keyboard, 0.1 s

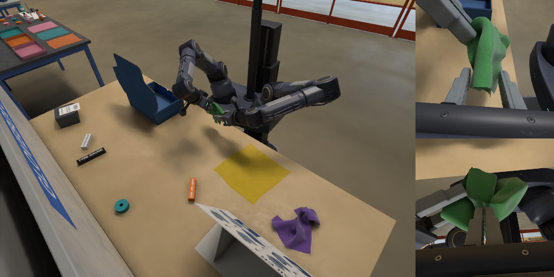R -34 690 917, 45 77 45, -70 0 71, 3. L 15 736 910, -63 42 65, 72 0 69, 38. Base. Camera 1675, -4 70 71, 100 6 0

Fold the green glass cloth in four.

R> x3 L> s1 x10
